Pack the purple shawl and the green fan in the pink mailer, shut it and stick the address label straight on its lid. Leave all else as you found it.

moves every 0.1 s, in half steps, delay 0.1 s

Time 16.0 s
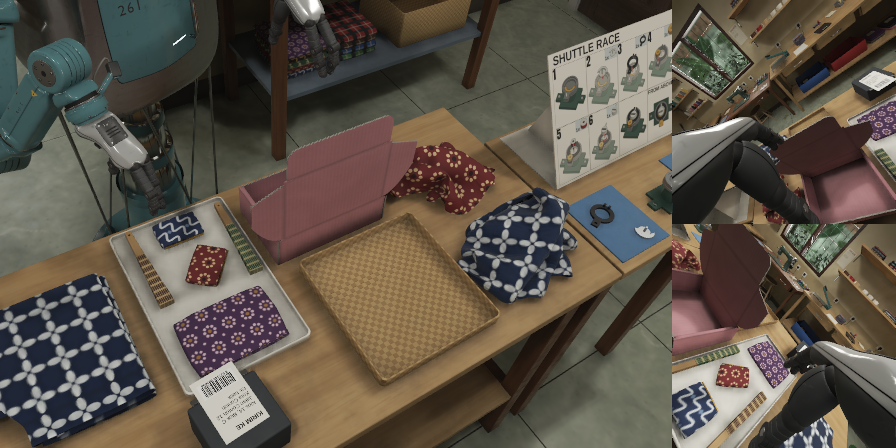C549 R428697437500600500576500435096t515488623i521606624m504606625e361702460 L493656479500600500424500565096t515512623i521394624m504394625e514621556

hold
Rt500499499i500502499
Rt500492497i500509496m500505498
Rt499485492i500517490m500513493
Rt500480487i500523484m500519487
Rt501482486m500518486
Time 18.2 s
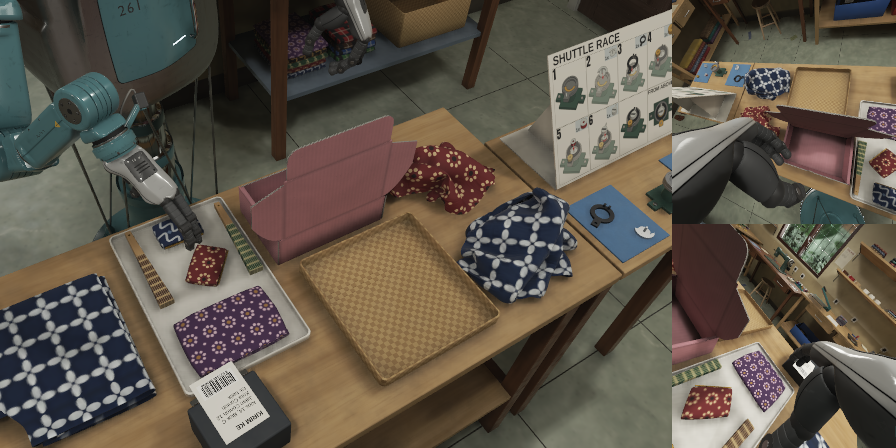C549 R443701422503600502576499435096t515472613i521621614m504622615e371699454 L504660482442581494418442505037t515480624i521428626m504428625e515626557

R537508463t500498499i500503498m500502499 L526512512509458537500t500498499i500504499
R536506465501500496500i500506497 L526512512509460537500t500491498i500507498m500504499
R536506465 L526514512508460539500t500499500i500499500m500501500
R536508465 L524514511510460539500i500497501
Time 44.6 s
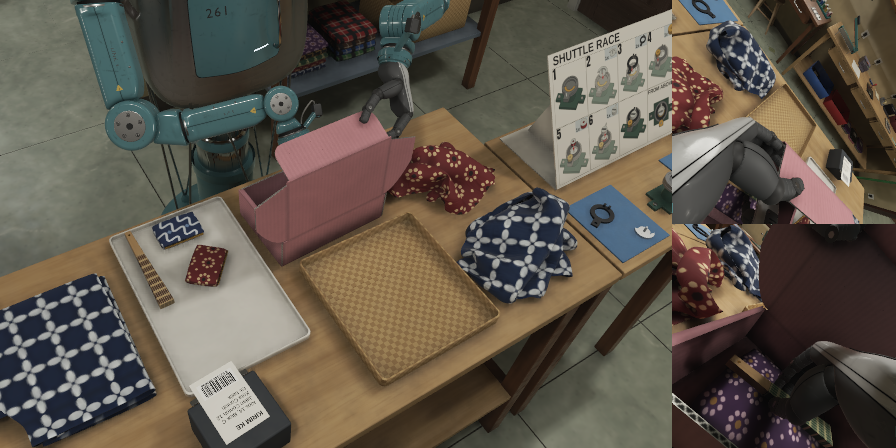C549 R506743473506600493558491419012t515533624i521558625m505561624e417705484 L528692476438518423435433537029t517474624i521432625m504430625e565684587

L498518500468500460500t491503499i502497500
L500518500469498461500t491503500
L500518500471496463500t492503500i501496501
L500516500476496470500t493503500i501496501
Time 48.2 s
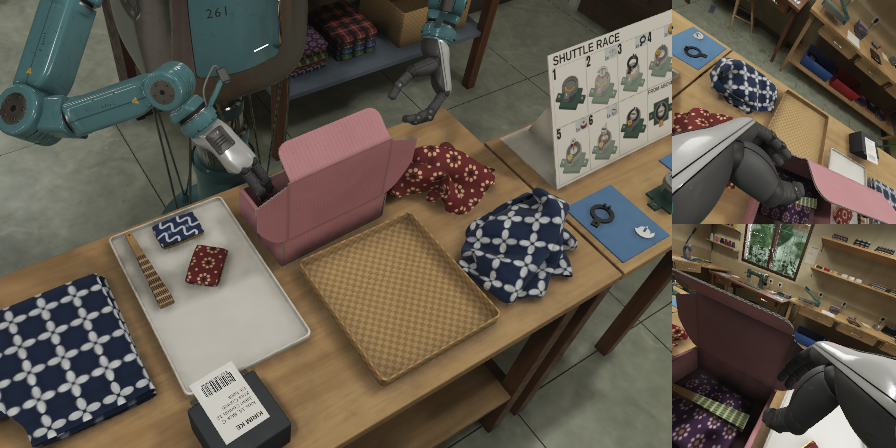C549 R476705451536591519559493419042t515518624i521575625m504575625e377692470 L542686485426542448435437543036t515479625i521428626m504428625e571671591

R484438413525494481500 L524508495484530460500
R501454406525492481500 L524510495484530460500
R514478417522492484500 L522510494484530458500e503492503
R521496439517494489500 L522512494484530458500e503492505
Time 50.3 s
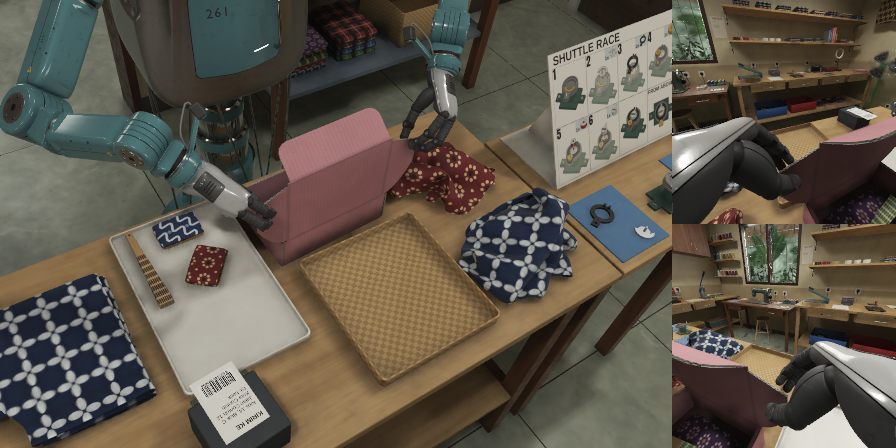C549 R481701432551576539563498422027t515525624i521567625m504566625e381689466 L547701479446577466448502586014t515468625i521440626m504438625e570675589

R502502500t500503500i500496500m500496500 Lt500495500i500507500m500505500
Rt500503500i500496500m500496500 Lt500495500i500506499m500505500
Rt500503500i500496500m500496500 Lt500495500i500502499m500505500
Rt500504500i500495500m500496500 Lt500499500m500506500
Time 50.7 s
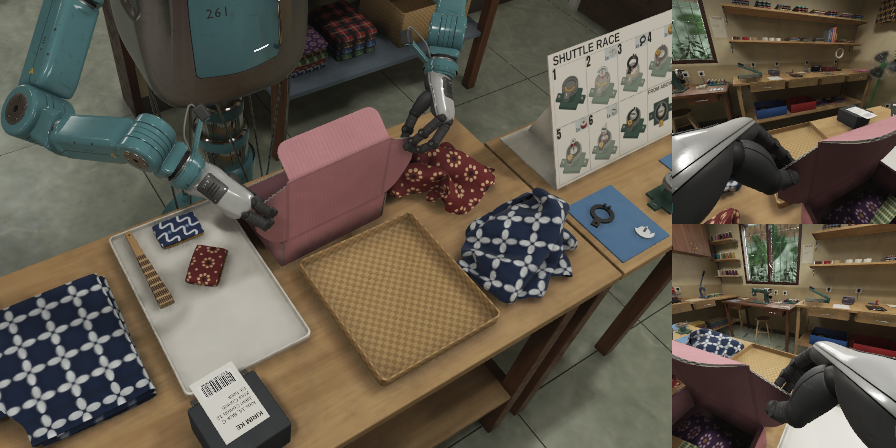C549 R482702433551576540563498422019t516528624i521562625m504562625e381689467 L547702479446577466448502586003t516463625i521447626m504444626e569676588

Ri500495500m500496500 Lt500494498i499507498m500501499
Rt499504500i500495500m500496500 Lt501489496i499511497m500501498
R500500502500502500500t499504500i500495500m500496500 L500500500500498500500t501484494i499514495m500502497
R494500509502514500500i500495500m500496500 L492502507502484502500t501485494
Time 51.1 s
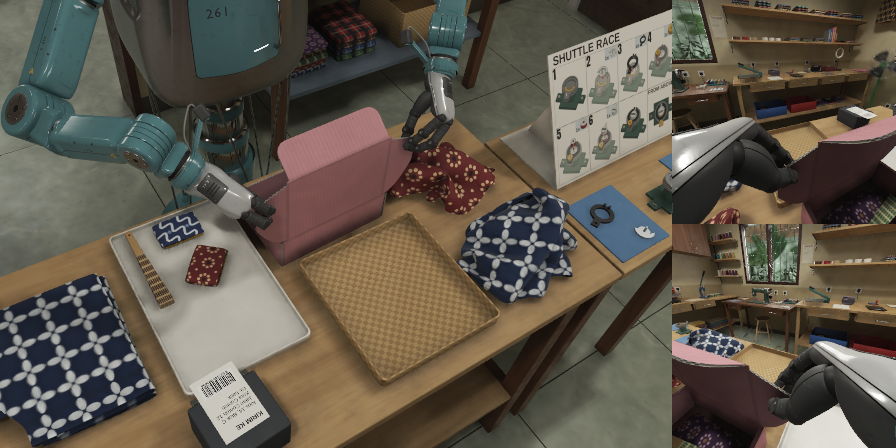C549 R482702433551576539563498422009t516532624i521556625m504557625e382689467 L547702479446577466448502586000t516462625i521448626m504447625e569676588

R490502516504528501500t500504500i500495500m500496500 L485502513503472505500i498513495m500504499
R490500520506534501500t500504500m500496500 L480502516503466505500t501485494
R491500523506534501500t500504500m500499500 L481502514503464505500
R495502523506534499500t501502499i500497499 L479502512503464507500
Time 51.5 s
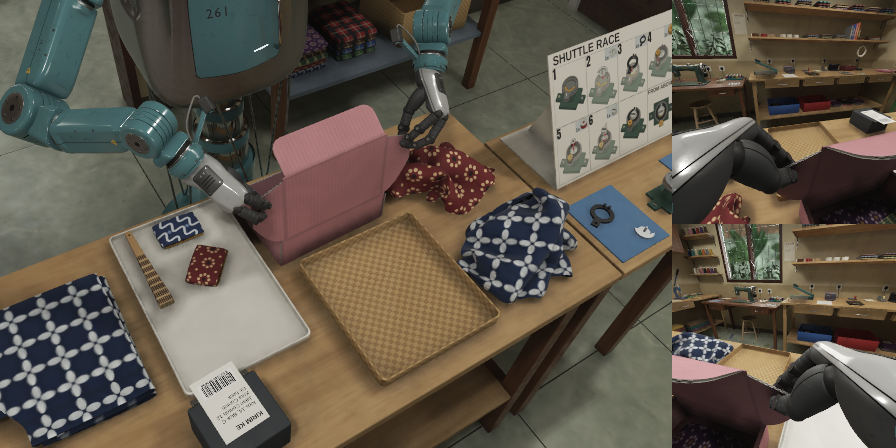C549 R480702435556576532549501413002t515536624i521552626m504553626e378691469 L545702481450576458434499575000t515461624i521449626m504447625e568678590

R497502526506534499500t502508498i499494498m500497498 L477502512503464507500
R499502526508536500500t503513495i499491496m500494496 L475502511503464507500
R499502526508536500500m500493496 L475502511501466506500
R502502527507532495500t504514495i499491496m500491496 L473504511498466508500t505484495i500510496m501506497e482528480
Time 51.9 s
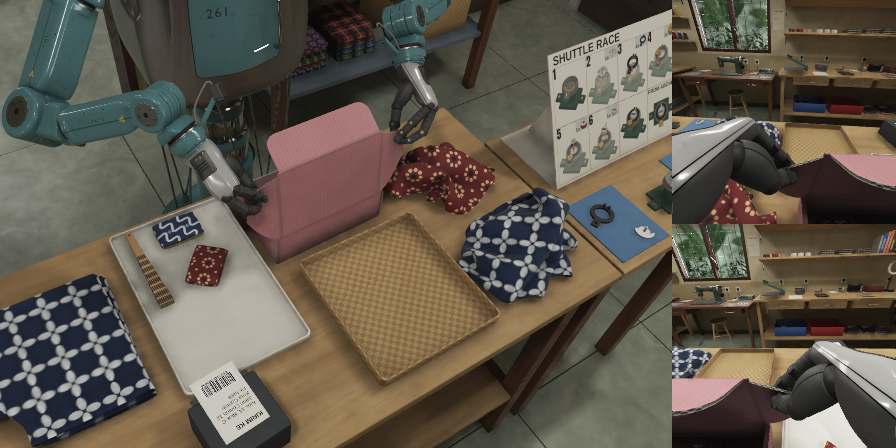C549 R479702439563575520524505403000t513538624i521549625m504554626e378696474 L541702483461575447416495555000t513462624i520450625m504446626e565684589

R506504530506530493500t505513496 L469506510494468509500
R507506532506530489500t505512496 L466506505492470510500
R511508537509530488500 L465508503492470510500
R513510535509530488500e531534535 L463510500492470510500
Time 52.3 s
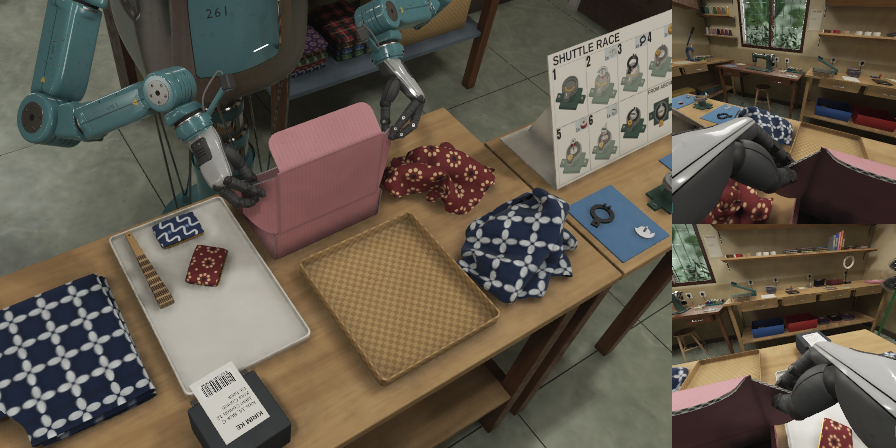C549 R478702443570571506500508400000t513539623i520551625m503553625e382702479 L538702486471571435406491532000t515460624i521448626m505447625e561690586

R515512534507530487500i500489496m501495498e533532536 L464512498492470510500i499514495m500503499
R513514533506530489500 L465514499492470510500
R513514533506528489500 L465514499492472510500
R516516532505524485500 L466514497488476508500
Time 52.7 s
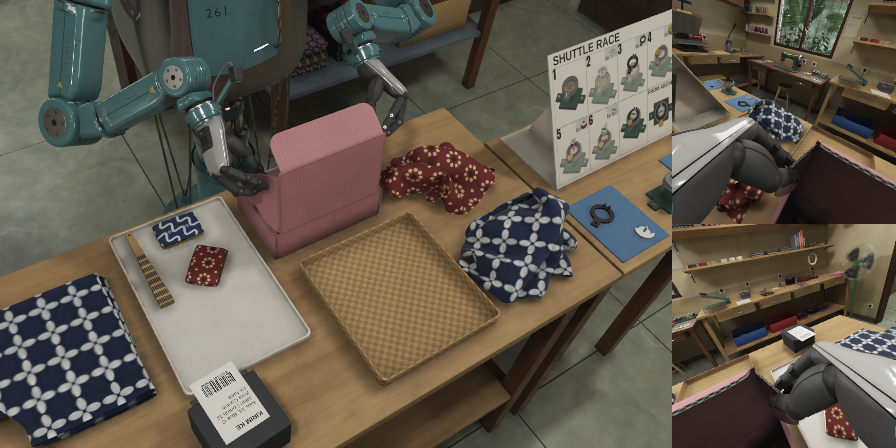C549 R479703449576564491477513404000t516537624i522552626m504551624e387709487 L532703486484564425401486510000t517462625i522447626m505449624e552699579

R518518532504520482500 L466516495486480507500
R520520533502516482500 L466518495484484507500e463526492
R522522531502514482500t499514495m500496498 L467520493482486506500
R520526531500512482500 L466524495482488506500t498482493m500502499e455532509
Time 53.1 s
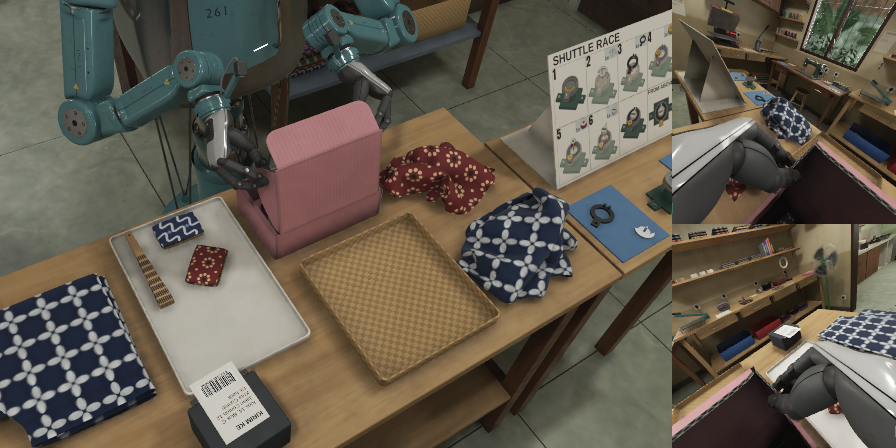C549 R479704453580555476461518410002t518536624i522553627m504553625e391715497 L528704487497555417402482492002t518464625i522447626m505447625e544705576

R518530530498508481500 L467528499481492502500e450536524
R509536533492498482500 L468534506478502495500t498481493m500504498e457534550
R505544534483490482500 L469540512478510489500e469524567
R499548533481486484500 L470544514479514485500e486512567
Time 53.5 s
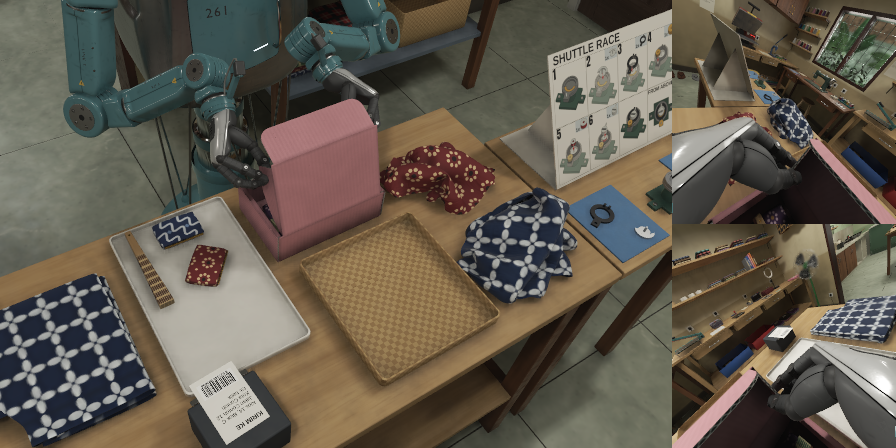C549 R479707457584542464454519413004t517536624i523554627m504554625e388718507 L524708489506541409403480485004t518465626i523446627m504447625e534712582

R498550530481484486500 L472546515481514484500e500500557
R497550526481484492500 L479544514485516483500
R494548519480484498500e455486509 L485540513492518482500
R492544510481484504500e458484495 L495536513498516479500
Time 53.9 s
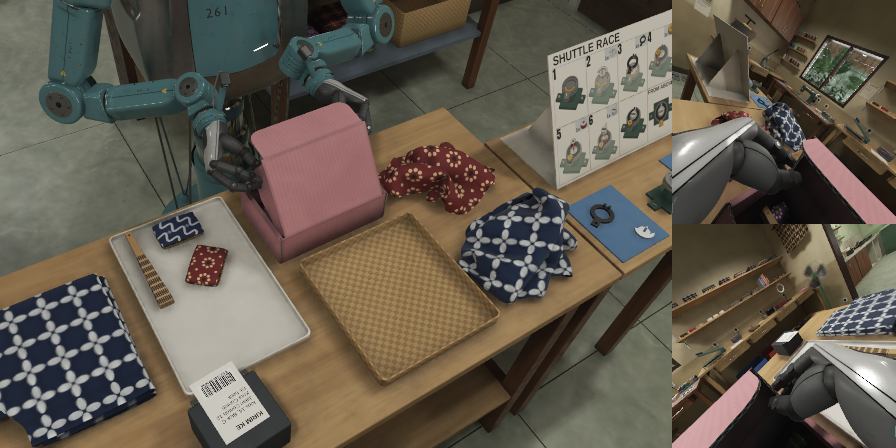C549 R476714462589526463459508409004t515536624i523554627m503555626e374716515 L521715494506527404401491491004t518466626i523445627m504448624e533713595

R487538501484486509500e463482490 L501532513500516480500
R490528498492490509500e475488491 L501522506503512486500
R496520499 L498512500t503481493m500502499
Rt501518494m501497499
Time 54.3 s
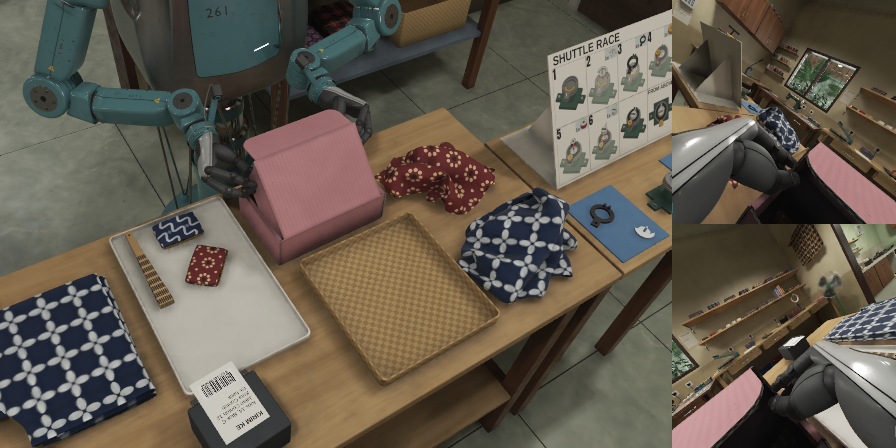C549 R473719463591523465465495406004t516534625i523554627m504552625e368713515 L521720497503524403400504498002t515465625i523447626m504448624e537711600

hold
Rt500514496i498490496m500498500
Rt500505499i499497499m500499500 Lt504483495i497513495m500501500
R498512502t499500500i500501500m499500500 Lt504484495i497512495m500500501
Rt499499499i500501500m500502499 Lt504485496i497511496
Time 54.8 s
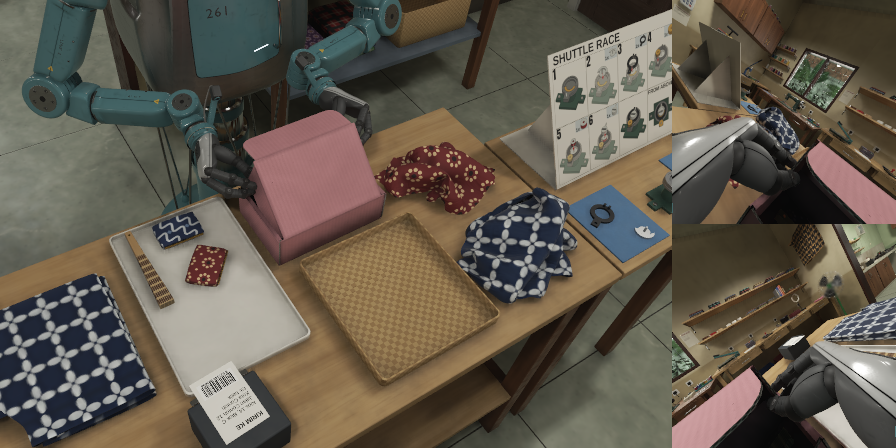C549 R473720463591524465465495406006t517532625i523554627m504552625e368713515 L521720497503524403400504498002t516465625i522447626m504449624e537711600

R498508502t499499499i500501500m500502499
R497506503t499498500i500502500m500503500 Lt505485496i499510497
R494506507t499495500i500508500m500508501
R484506517t499489500i499515498m500513501 Lt504486496i500509497
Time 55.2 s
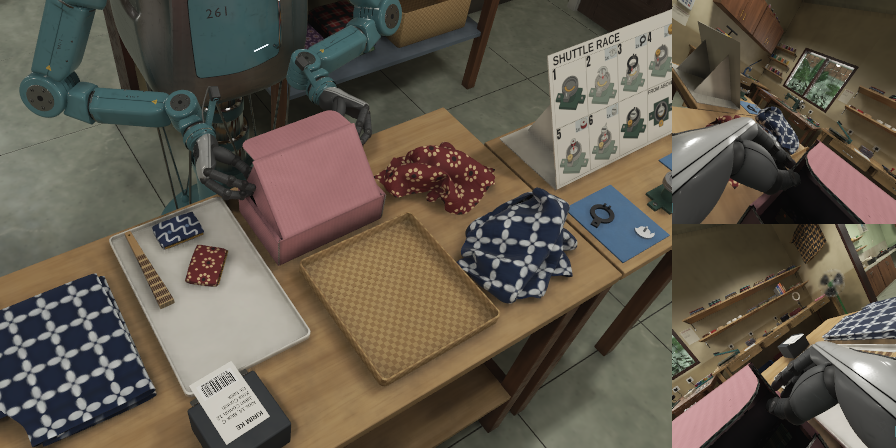C549 R472721463591525467467496406011t516530625i523557627m504554624e367713515 L521720497502524403400504499003t516465626i521447626m504448625e537711600

R472506525t499487500i498519499m500517501 Li499511496
R461502518502498500500t499484499i498517498m500518500
R456498505505494503500t500484499i499516499m500519500
R464492488513486505500t500486500i500513500m500516500e446456454 L498502500500502500500
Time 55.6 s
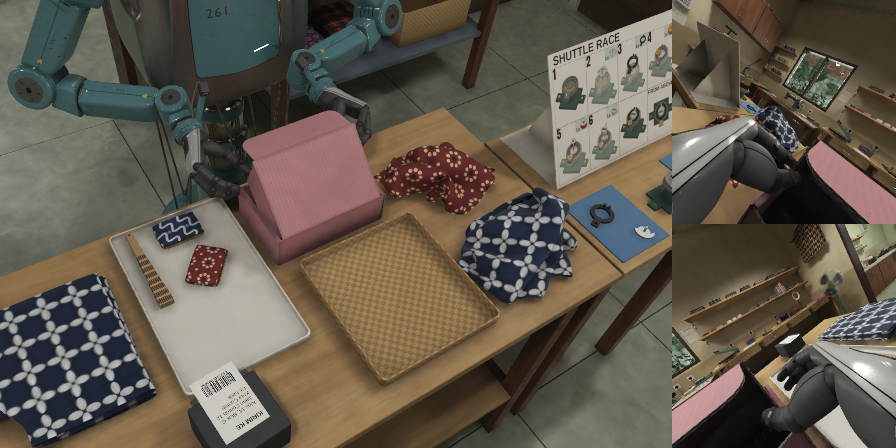C549 R466722467591526468468496405045t515515625i521577625m504574625e361710517 L521721497502525403400504499003t517465625i523446627m504448625e537710600

R477488473519478506500t500492500e451444422
R492486460521474507500t500498500i500504500 Lm500500499
R500486451523472507500
R507484446525472509500
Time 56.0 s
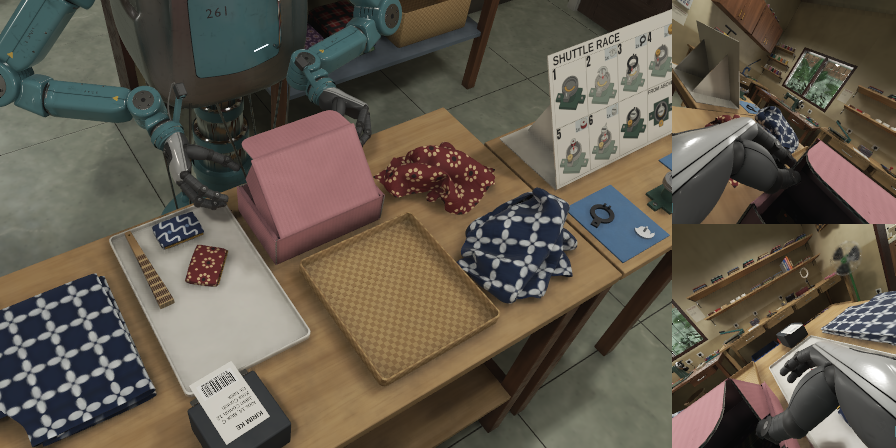C549 R462720462594533487484509402067t515505624i521587625m504587625e351699503 L521721497502524403400505499003t517465625i523446627m504448625e537710600

R514484446524474511500
R521486447524474511500
R528488447524474511500
R536488448526476512500
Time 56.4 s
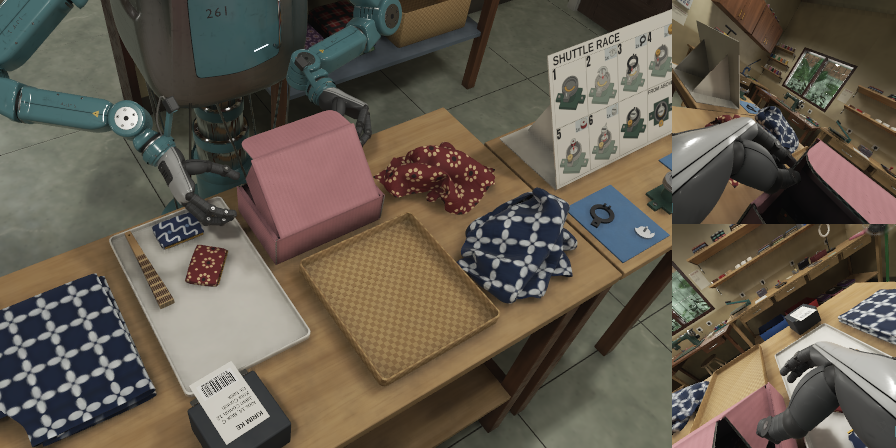C549 R465717451591540513502525403066t515506624i521587625m504587625e350684483 L521721497502524403400505499003t517464625i523446627m504448624e537710600

R541490451526476512500
R548492457524476511500
R555496463524476511500
R565500475524476511500
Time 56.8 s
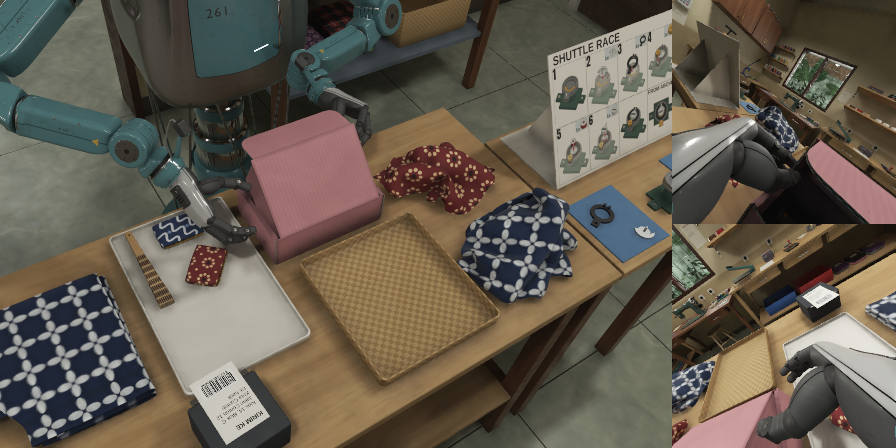C549 R474715442583543536516543411066t515506624i521587625m504587625e359675468 L521721497502524403400505499003t517464625i523446627m504448624e537710600

R571506484524474513500
R575514493526474514500
R577520502526476514500
R575526512524476513500
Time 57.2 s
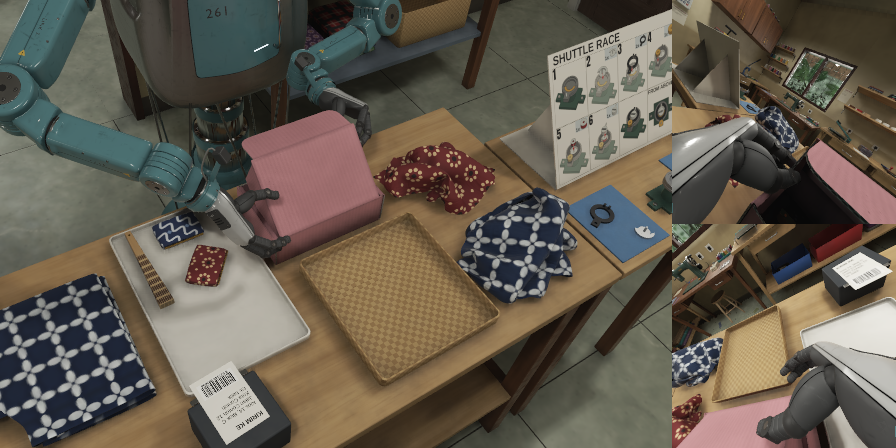C549 R489717440570541558527561425066t515506624i521587625m504587625e378674459 L521721497502524403400505499003t517464625i523446627m504448624e537710600

R572530517524476513500
R568534527524478513500
R560534533524480513500
R546532534520482512500
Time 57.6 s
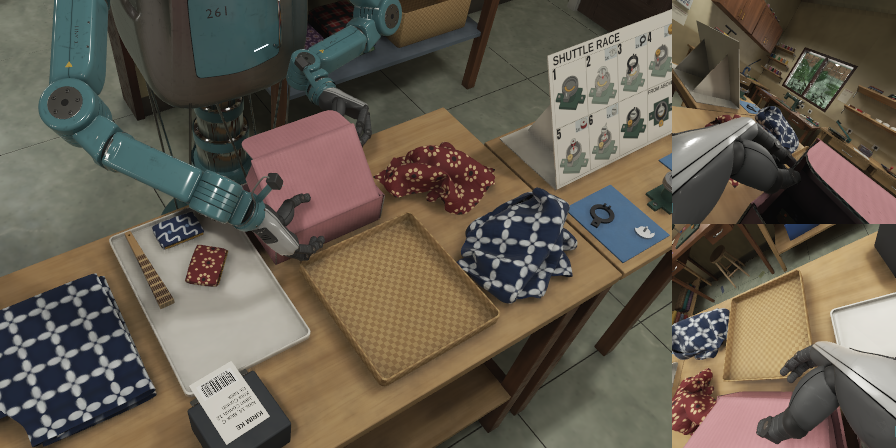C549 R504724446554535577532576443066t515506624i521587625m504587625e403678458 L521721497502524403400505499003t517464625i523446627m504448624e537710600

R530524531512486509500
R511518527500494500500
R495512523491498494500e470506496
R491506514
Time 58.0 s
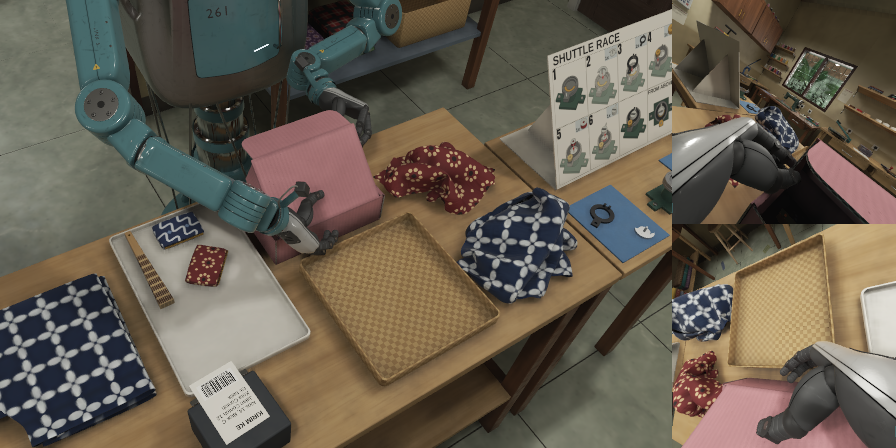C549 R508728453546532583534580451066t515506624i521587625m504587625e416680461 L521721497502524403400504499003t517464625i523446627m504448624e537710600

hold
hold
hold
R496500499498502500500 Lt502491498i498509497m500501500
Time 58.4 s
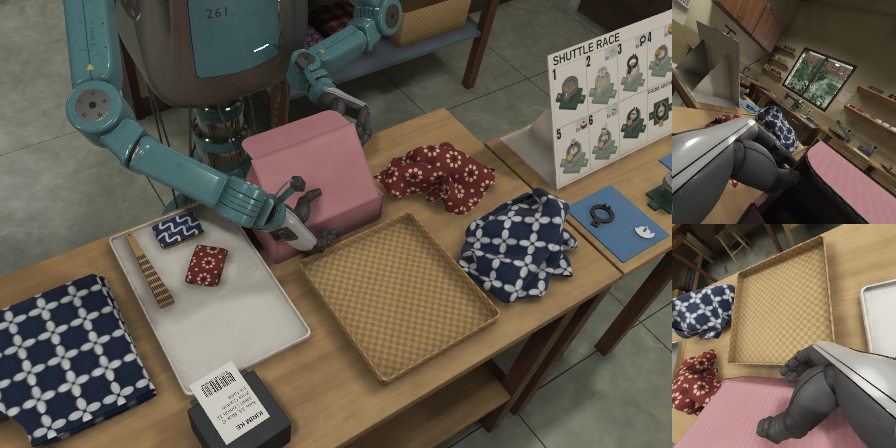C549 R508729454546533582535579449066t515506624i521587625m504587625e412680460 L521721497502524403400505499003t517464625i523446627m504448624e537710600

R494502499 L502502500t501497499i499503499m500501500
R495502497500502500500 L502502502t500501500i500499500m500499500
R497500497 Lt500501500i500499500m500498500
R496500499500504500500 L499500504t500501500i500498500m500497500
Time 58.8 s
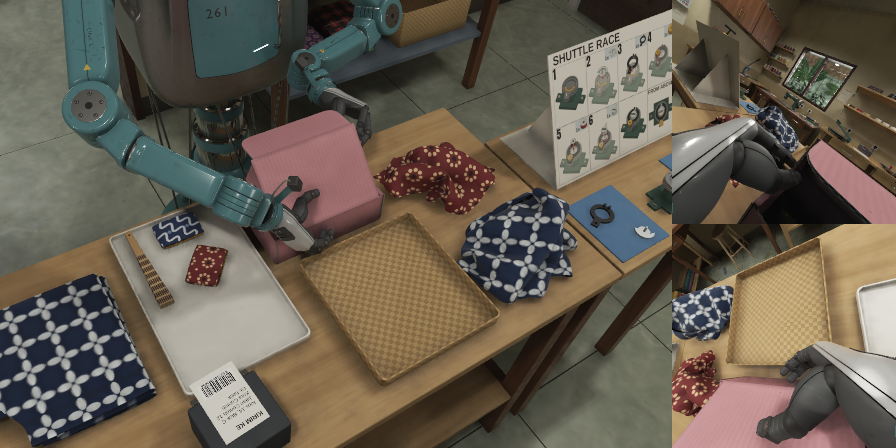C549 R507729453548533581534578448066t515506624i521587625m504587625e411680460 L521721497501525403400505500005t518466626i523445627m504448624e537710600

L496500509t500502500i500497500m500497500
L489502522t499505499i500493499m500494500
L486504536t498509499i499488499m500488501
Rt499501500 L497500542502504500500t498512499i499485499m500485501
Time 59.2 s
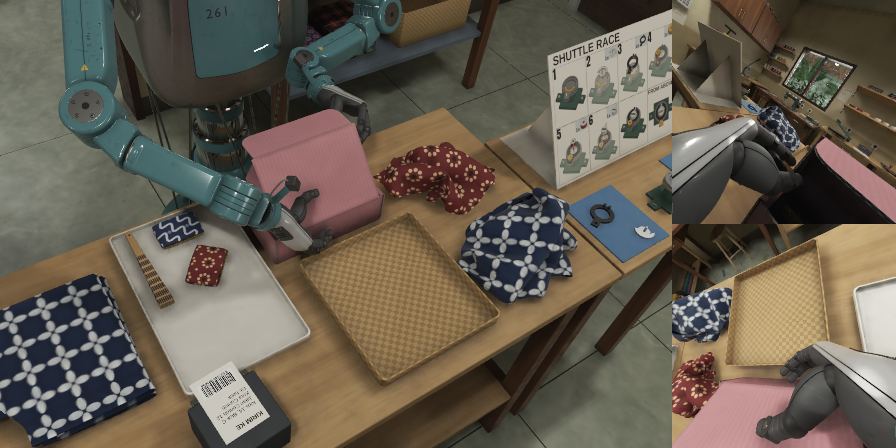C549 R506729453549533581534578447067t516506624i521587625m504587625e409680459 L519721501501525403400504500013t518469625i523441626m504443624e537710602

L514492538504508501500t498515499i499483499m500482501
L529482518504520499500m500486500
L535474497505530497500t499506500
Rt498501500 L538470484505536495500m500497500e580424511
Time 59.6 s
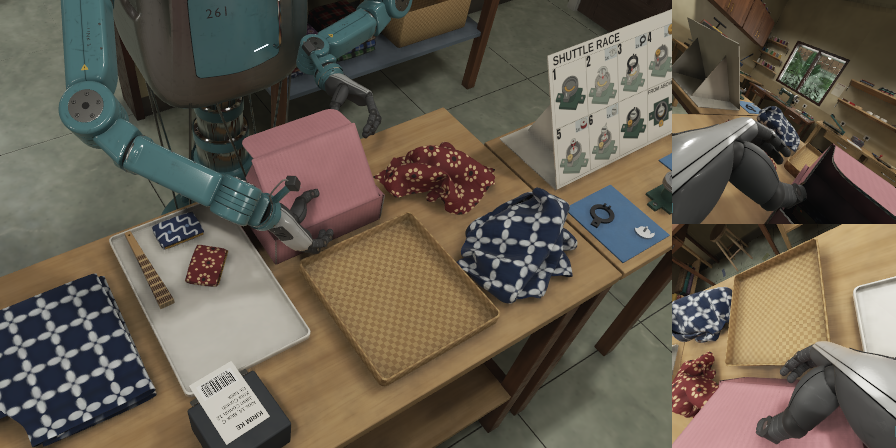C549 R506729453549533581534578448066t516506624i521587625m504587625e409680459 L523719507491528404401505511046t515484624i521423625m504423625e543704610

L537468479506538493500e576418508
L536466477506536493500e561422509
L530464476507536495500e542434513
L524458474508536493500e532444513
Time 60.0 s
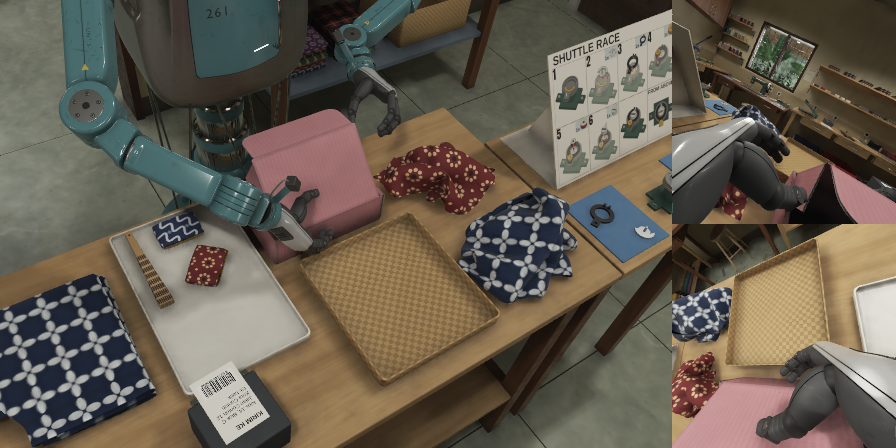C549 R506729453549533581534578448067t516506624i521587625m504587625e409680459 L529712502467532411407508537048t515485625i521422625m504422625e559688612

L516454475509536494500e532446503
L502450472512536492500e534446485
Rt497502500 L487450467512536490500e533448468
L464456460515532489500
